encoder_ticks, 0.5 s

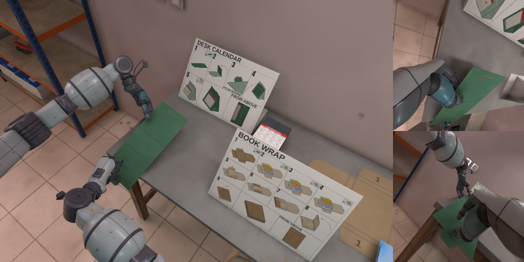R joints 98 10 -93 116 1 -78 75, 600 298 15, 46 20 -86, 70 51 49, 13, tips 21 34 153, 23 82 155, 8 54 93. L joints 91 45 -37 51 99 -103 66, 828 409 78, -29 -94 -20, -32 -10 94, 14, tips 22 -41 153, 30 -76 154, 6 -75 155. Torso joints 388. Base. Camera 513 -287 958, 39 46 -79, 79 -61 3
3157,2160,985,3367,2057,1162,2903,13,21,34,153,23,82,155,8,54,93,3082,2561,1625,2632,3172,877,2804,14,22,-41,153,30,-76,154,6,-75,155,388,0,0,2048

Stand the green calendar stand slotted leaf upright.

3157,2160,985,3367,2056,1163,2903,13,21,35,153,23,82,155,8,54,93,3082,2561,1625,2632,3172,877,2804,0,22,-50,153,30,-67,154,6,-65,155,388,0,0,2048
